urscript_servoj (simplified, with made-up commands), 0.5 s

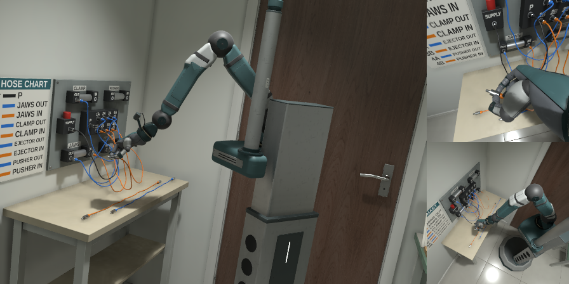R joints -62 36 120 -18 75, 300 518 202, -31 64 -70, 94 12 -31, 0, tips 18 34 106, 18 57 108, 6 36 73. Torso joints 746. Base. Camera -1160 1144 602, 79 -58 -18, -56 -81 15
servoj([-1.0739, 0.6306, 2.0900, -0.3117, 1.3079])
rq_move(255)
set_thumb([0.018, 0.034, 0.106])
set_index([0.018, 0.057, 0.108])
set_middle([0.006, 0.036, 0.073])
set_torso([0.746])
set_base([0.000, 0.000, 0.0000])

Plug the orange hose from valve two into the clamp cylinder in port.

servoj([-0.9421, 0.3751, 2.1565, -0.0145, 1.5428])
set_thumb([0.019, 0.048, 0.098])
set_index([0.022, 0.043, 0.099])
set_middle([0.006, 0.036, 0.074])
set_base([0.000, 0.000, -0.0001])
